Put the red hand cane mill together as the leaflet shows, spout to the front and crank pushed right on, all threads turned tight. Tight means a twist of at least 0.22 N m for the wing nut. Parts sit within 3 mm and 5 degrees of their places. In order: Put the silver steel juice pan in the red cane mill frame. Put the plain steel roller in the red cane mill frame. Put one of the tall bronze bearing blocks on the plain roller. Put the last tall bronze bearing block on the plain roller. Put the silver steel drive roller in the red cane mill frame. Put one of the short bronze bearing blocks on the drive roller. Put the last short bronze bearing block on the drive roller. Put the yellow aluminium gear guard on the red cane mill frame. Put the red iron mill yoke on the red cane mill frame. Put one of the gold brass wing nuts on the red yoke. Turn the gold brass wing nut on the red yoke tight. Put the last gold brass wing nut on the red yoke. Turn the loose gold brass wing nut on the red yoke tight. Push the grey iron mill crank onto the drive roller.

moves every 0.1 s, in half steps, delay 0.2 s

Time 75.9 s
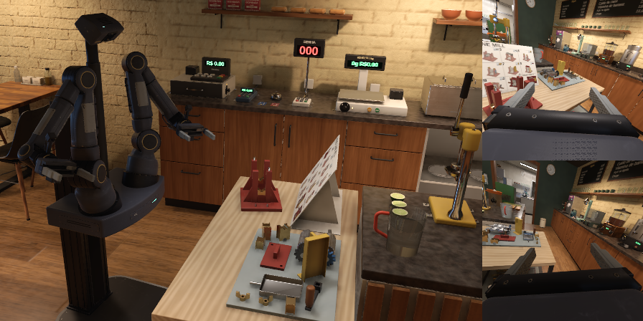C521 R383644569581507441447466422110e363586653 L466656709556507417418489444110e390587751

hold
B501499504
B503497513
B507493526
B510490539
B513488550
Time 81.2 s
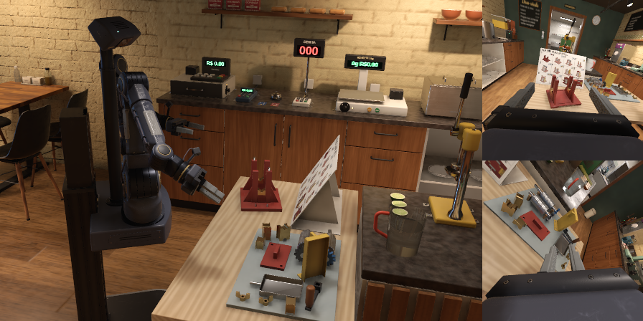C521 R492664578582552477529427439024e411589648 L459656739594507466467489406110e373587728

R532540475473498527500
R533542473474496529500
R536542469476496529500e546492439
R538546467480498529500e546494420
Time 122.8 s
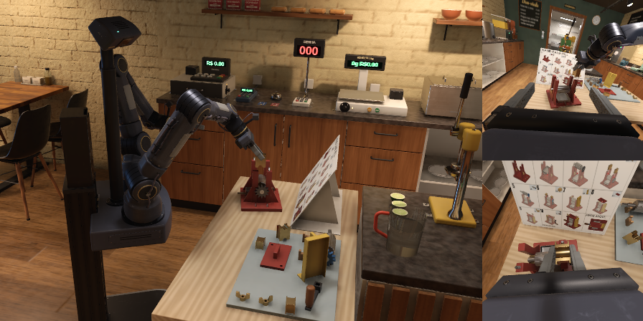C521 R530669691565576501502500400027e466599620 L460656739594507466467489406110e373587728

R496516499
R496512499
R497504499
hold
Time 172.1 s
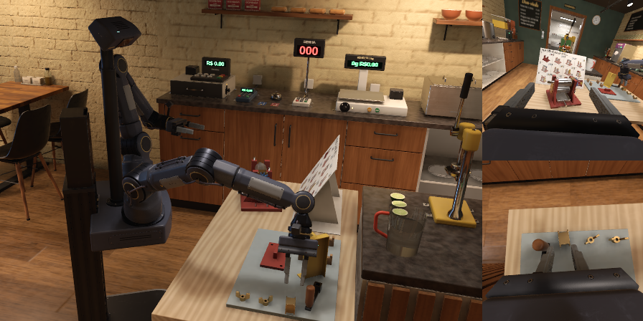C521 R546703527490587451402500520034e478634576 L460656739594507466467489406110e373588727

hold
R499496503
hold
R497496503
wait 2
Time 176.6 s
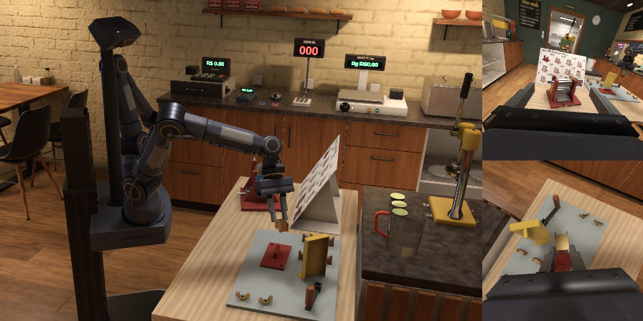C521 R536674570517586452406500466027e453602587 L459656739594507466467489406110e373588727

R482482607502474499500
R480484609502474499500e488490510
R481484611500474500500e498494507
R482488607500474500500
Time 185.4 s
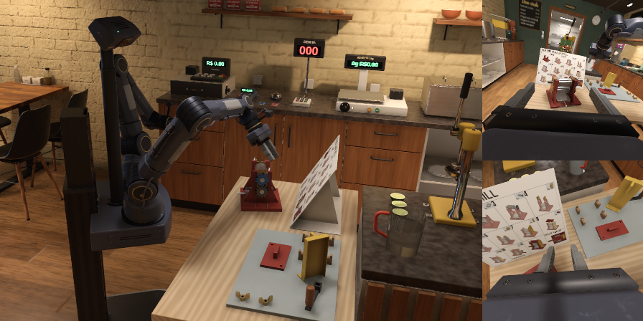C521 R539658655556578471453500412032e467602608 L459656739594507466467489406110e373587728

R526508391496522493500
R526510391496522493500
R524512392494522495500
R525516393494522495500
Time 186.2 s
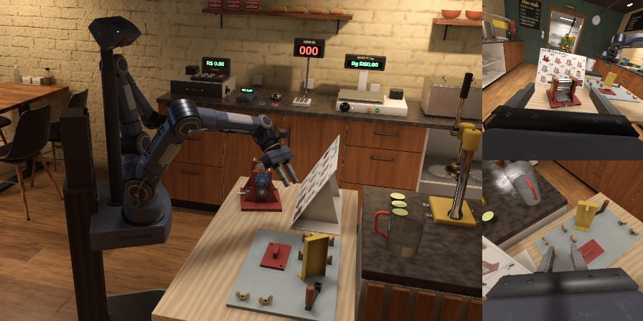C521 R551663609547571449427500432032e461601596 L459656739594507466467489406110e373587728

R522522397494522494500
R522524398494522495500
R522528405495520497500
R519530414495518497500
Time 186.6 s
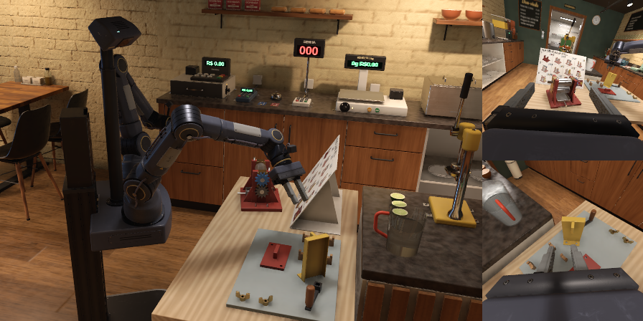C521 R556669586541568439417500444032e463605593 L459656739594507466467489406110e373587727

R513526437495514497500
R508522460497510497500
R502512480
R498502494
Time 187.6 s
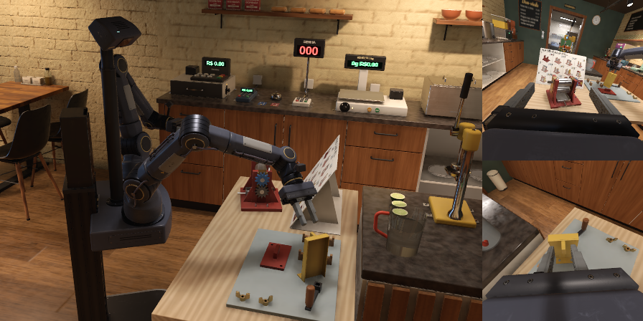C521 R561676568534565432410500456032e470611590 L459656739594507466467489406110e373587727

R499498503
hold
hold
hold
hold
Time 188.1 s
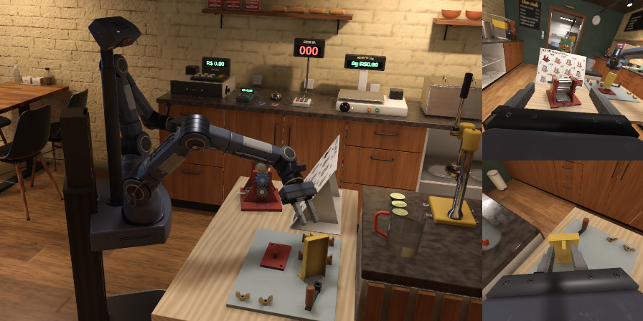C521 R561676568534565432410500456032e470612590 L459656739594507466467489406110e373587727

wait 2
R500518494500502500500
R503538484498504501500
R504546480498506501500
R505540482
R505532482
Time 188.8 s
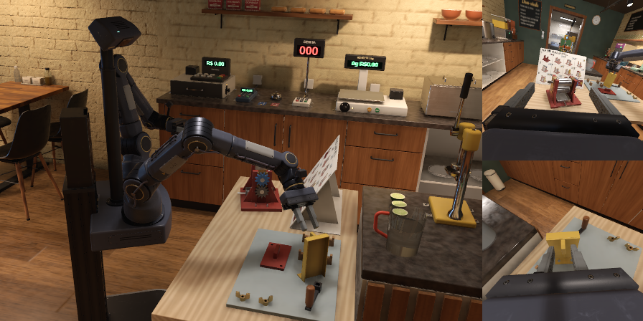C521 R562682566532564430409499458032e472614590 L460656739594507466467489406110e373587727

R505524484
R503512491
hold
hold
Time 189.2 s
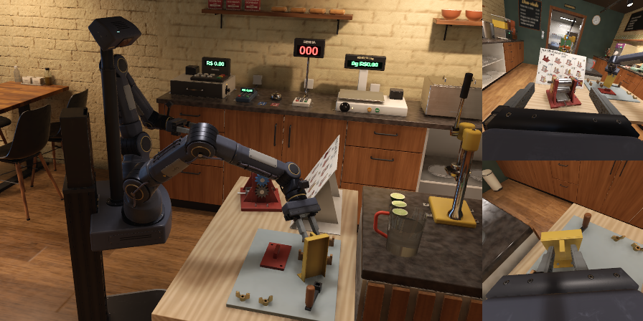C521 R563688563531564430409500459032e475618589 L459656739594507466467489406110e373587727

R496498501500502500468
R498498501
Re499504492
hold
hold
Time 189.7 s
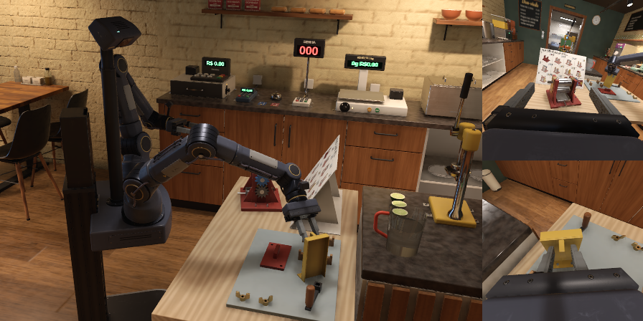C521 R563689562531564430408500460032e476618589 L459656739594507466467489406110e373587727

hold
hold
hold
hold
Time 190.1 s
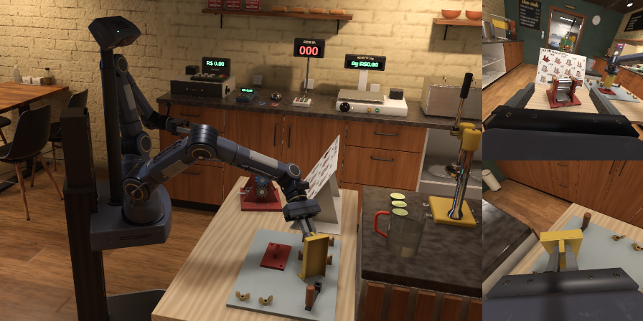C521 R563689562531564430408500460010e476619587 L459656739594507466467489406110e374587728

hold
R499478503500494500500
R497458505500488500500
R497448511499480498500
R496454520499472498500
R495460531500466500500
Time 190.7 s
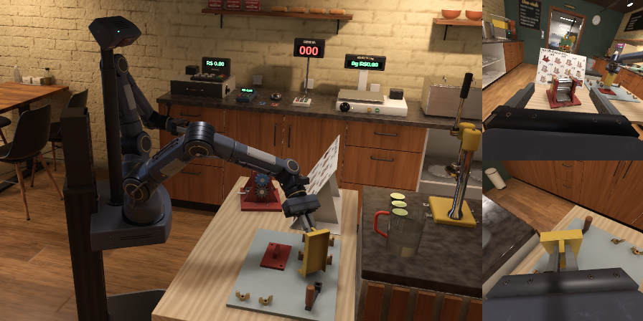C521 R563684563535564432411500454010e473616587 L460656739594507466467489406110e374587728

R492464540500464500500
R488470548500462500500
R487476550500462500500
R487480552500462500500
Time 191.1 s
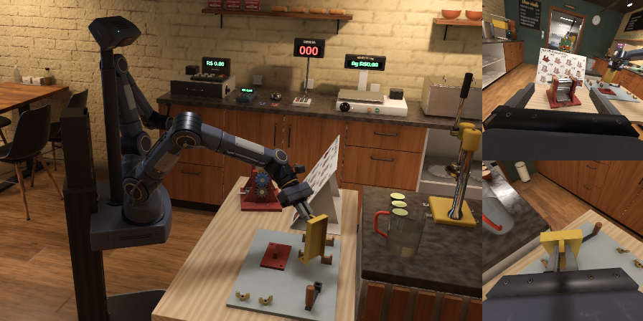C521 R563676570551564443426500433010e464609586 L459656739594507466467489406110e374587728

R486484555500462500500
R486486555499462498500
R486490555499464498500
R485492557500464500500
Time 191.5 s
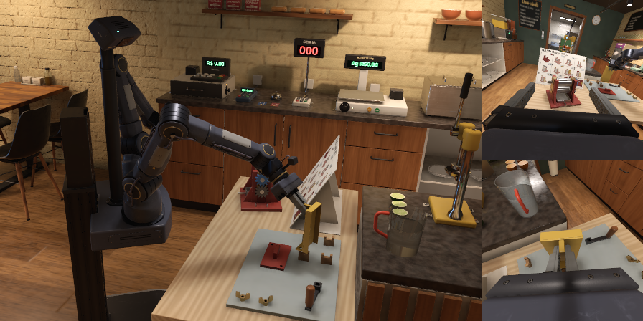C521 R560673582565564460447500415010e454602586 L460656739594507466467489406110e374587728

R482492556500462500500
R482492556500462500500
R484494555500462500500
R484496555500462500500
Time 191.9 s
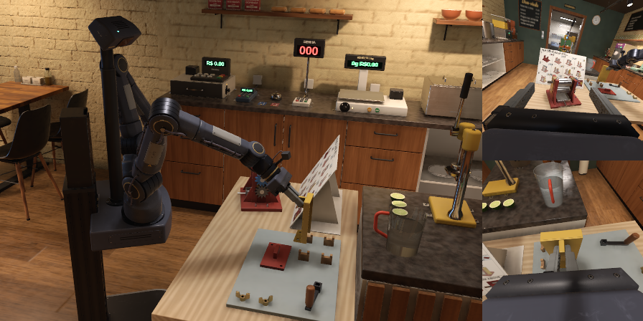C521 R557671594574564479473500404010e447599588 L459656739594507466467489406110e374587728

R482496556500464500500
R481498559500464500500
R481500559500462500500
R480500557500460500500
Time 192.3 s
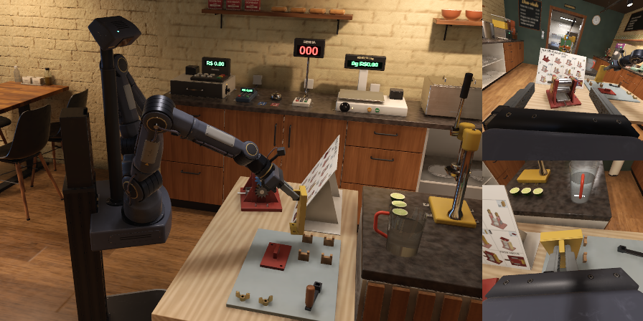C521 R554671606576565500500500400010e442597588 L459656739594507466467489406110e374587728

R480500557500460500500e496528453
R482500556499462498500e501536445
R480502557499462498500
R479502559500462500500
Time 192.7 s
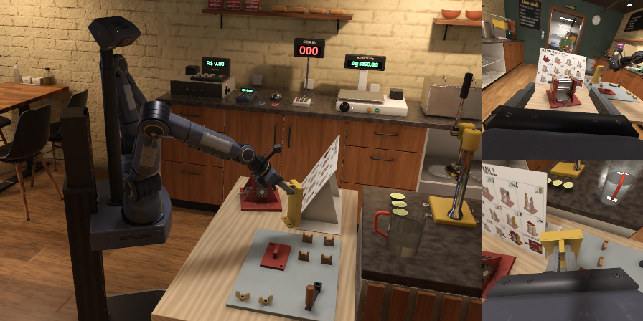C521 R550671618573565522529500404010e441600582 L459656739594507466467489406110e373587728

R478502557500462500500
R478502555502462499500
R478502555502462499500
R478504555499462498500
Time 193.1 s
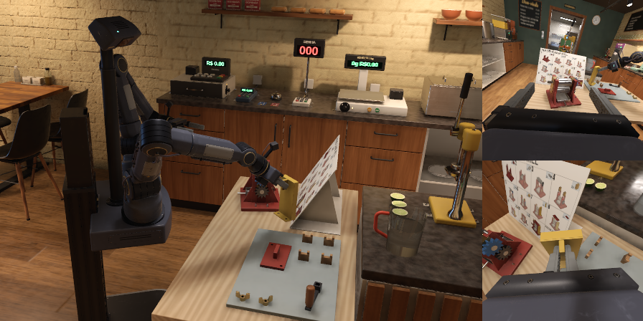C521 R546672631564565541554500416010e443610570 L459656739594507466467489406110e373587728

R478504555499462498500
R478504555500462500500
R478506555500462500500
R477506553502464499500
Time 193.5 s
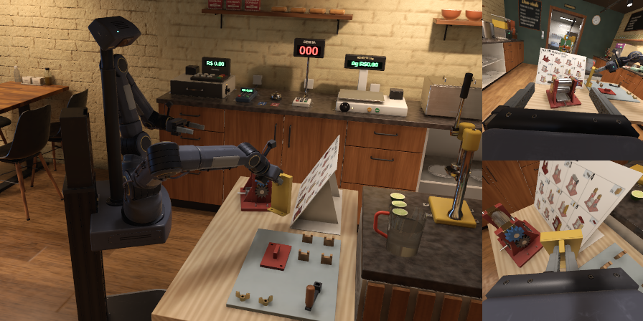C521 R541674642550565558576499435010e450623561 L459656739594507466467489406110e373587728

R475506554502462499500
R475506552502462499500
R475508552500462500500
R476508550500464500500e548534520
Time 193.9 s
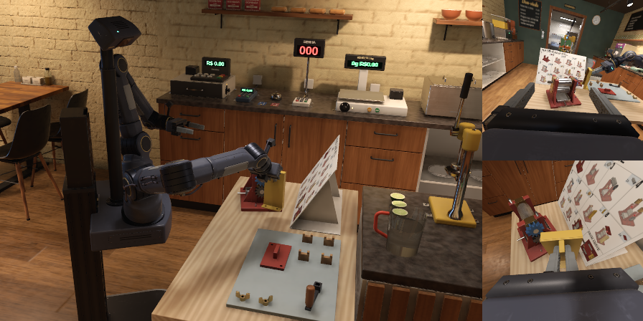C521 R537675654532564570591500459010e460635559 L459656739594507466467489406110e373587728

R478508549500466500500
R480508542500470500500
R484508535502474499500
R486506528502478499500
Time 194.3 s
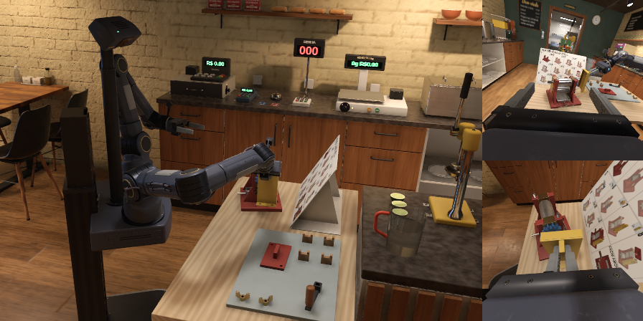C521 R532678664513564575599500483010e470644562 L460656739594507467467489406110e373587728

R488506523500482500500
R491504518500488500500
R494504513500492500500
hold
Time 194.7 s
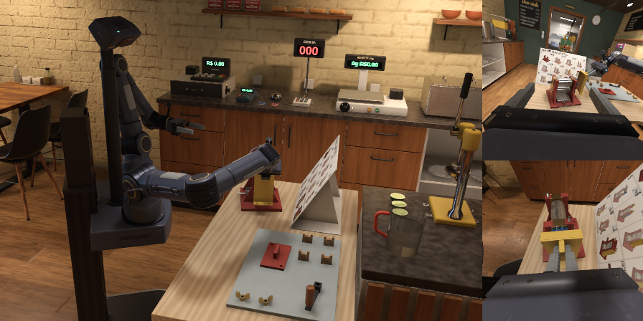C521 R530680670501564577600500499010e477649566 L459656739594507466467489406110e373587728

R498498501500498500500
hold
hold
hold
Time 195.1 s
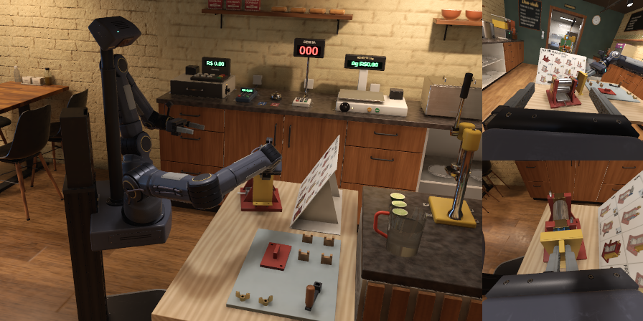C521 R530680671498564577600500502010e479650568 L459656739594507466467489406110e373587728

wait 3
R497498522
R497500543502500499500
R496506547
R496512533
R497514518
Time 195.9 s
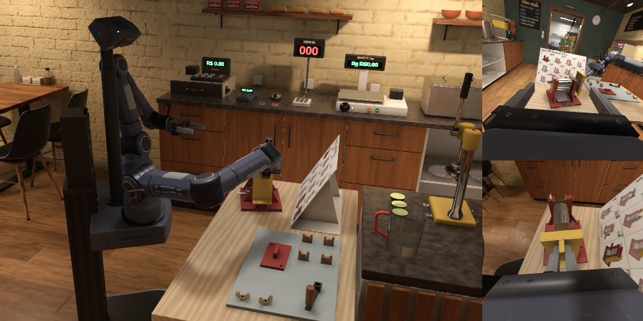C521 R530680675498564577600500502010e481650570 L459656739594507467467489406110e373587728

R497516505
R498516501
R497514499
hold
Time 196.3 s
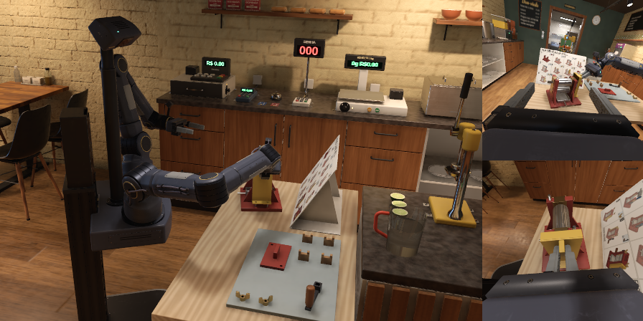C521 R529684680498564577600500502010e483652573 L459656739594507466467489406110e373587728

hold
R498498501
hold
R498500501
R498506501
R498510501
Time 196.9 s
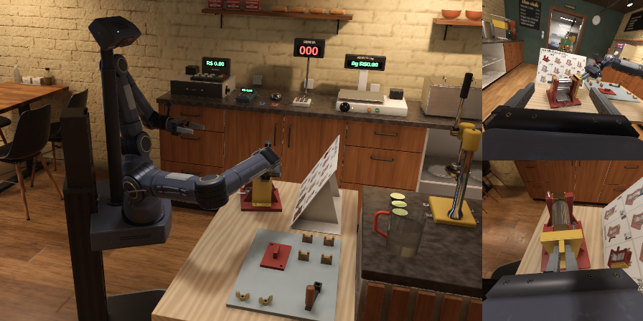C521 R529686680498564577600500502010e484653572 L459656739594507466467489406110e373587728

R498508501
hold
hold
R498500501500500500520
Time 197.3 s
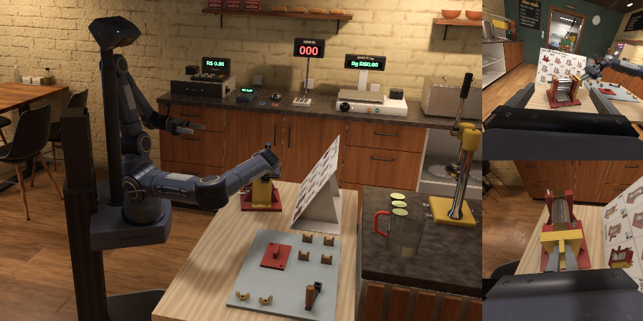C521 R529688680498564577600500502010e484654572 L459656739594507466467489406110e373587728

R498498501
hold
hold
hold
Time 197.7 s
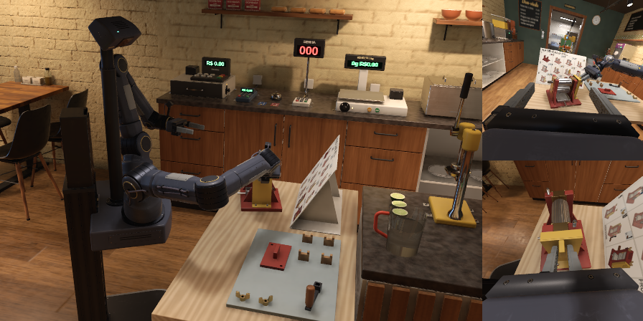C521 R529688680498564577600500502025e484654572 L460656739594507466467489406110e373587728

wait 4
R497498499
hold
hold
hold
R498484482
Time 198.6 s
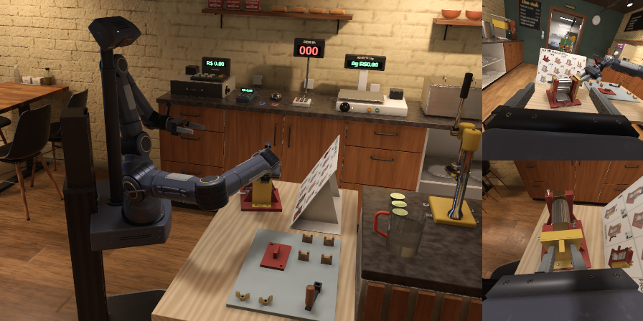C521 R529688680498564577600500502030e484654572 L459656739594507466467489406110e373587728

R499468463
R499460458499508498500
R500462462497516497500
R503468463494524495500
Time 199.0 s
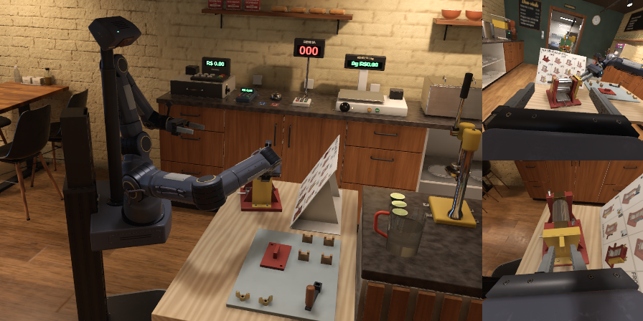C521 R530683675499564577600500501030e481653570 L459656739594507466467489406110e373587728

R506474458494532494500
R504482455494536494500
R502488453494536495500
R503490451492536496500
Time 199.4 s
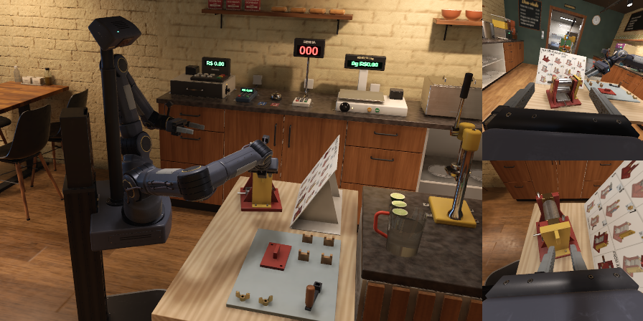C521 R531677666517567573598496481030e472643564 L459656739594507466467489406110e373587728

R502492447492536494540
R502496447492536494540
R502498447492536496540e435426519
R501498445493536498540e436424529
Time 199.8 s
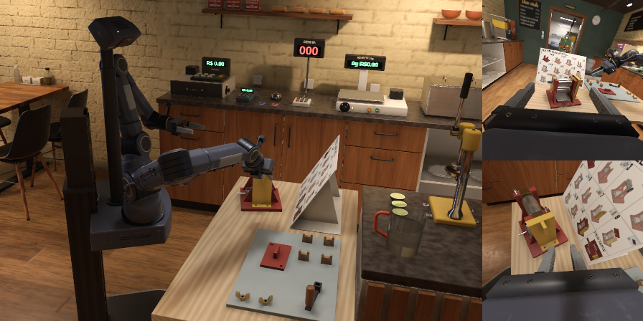C521 R531676655538569562589490456030e458628562 L459656739594507466467489406110e373587728

R500500441493536498531
R500502441493536498500
R500504439496536499500
R501504437496536499500
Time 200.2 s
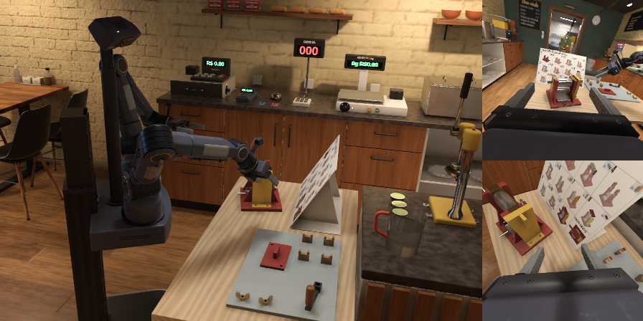C521 R532676643554571545574486434076e444613567 L459656739594507466467489406110e373587728

R500506435496538499500
R500508433497538499500
R498512434500536500500
R498516429500538500500
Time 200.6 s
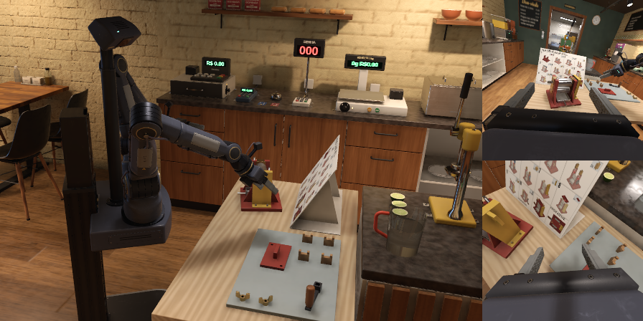C521 R532677629564572527553484417076e434600579 L459656739594507466467489406110e373587728

R498516429502538499500
R498518429504536499500
R498524427506538498500
R499530431506536498500
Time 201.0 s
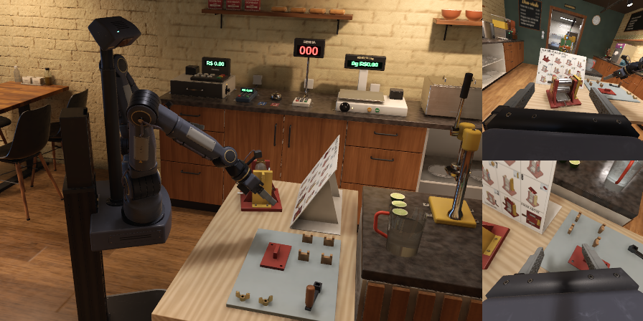C521 R532681614569571509528485405076e431593590 L459656739594507467467489406110e373587728

R498532435508534498500
R499540437509532495500
R500550439510534493500
R503558449510534491500
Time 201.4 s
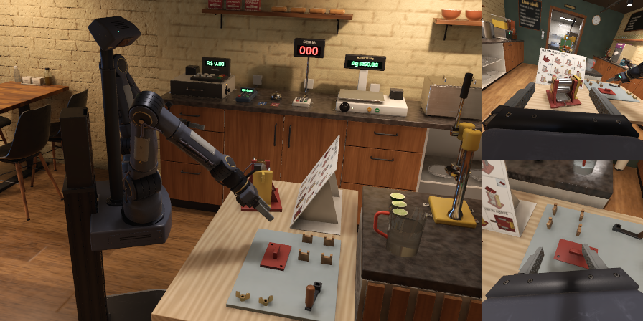C521 R532688600571570495503490401076e433594589 L459656739594507466467489406110e373587728

R505558463509532489500e537570413
R505548477507524489500e533568425
R502538487505518490500e529556447
R501520496503510495500e519532473
